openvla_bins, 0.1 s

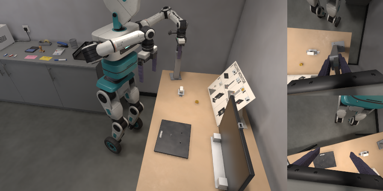R 27 -127 1121, 2 76 65, 56 -54 62, 128. L 286 -323 1517, 2 76 65, -3 -65 76, 30. Base. Camera 965, -2 -76 -65

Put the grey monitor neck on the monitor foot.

128 128 128 128 128 128 255 128 122 121 128 125 126 0 128 128 128
